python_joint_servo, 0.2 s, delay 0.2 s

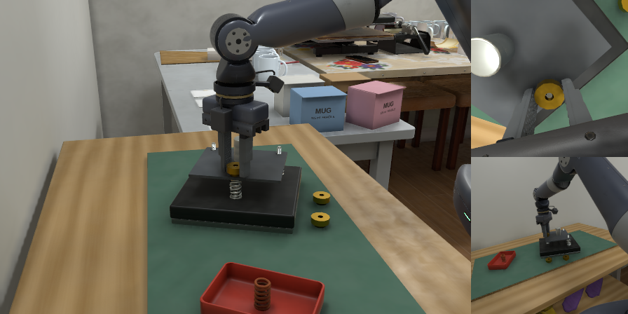R joints -21 53 50 0 77 141, 612 214 108, 0 -1 -100, -87 49 0, 32. Torso joints 535. Base. Camera 465 999 444, 17 -91 -37, -98 -18 0
arm.servo_j([-0.372, 0.918, 0.880, -0.008, 1.349, 2.455])
arm.gripper.move(0.032)
torso.move(0.535)
base.move(0.000, 0.000, 0.000)

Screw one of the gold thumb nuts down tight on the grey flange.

arm.servo_j([-0.371, 0.917, 0.882, -0.008, 1.351, 2.580])
arm.gripper.move(0.022)
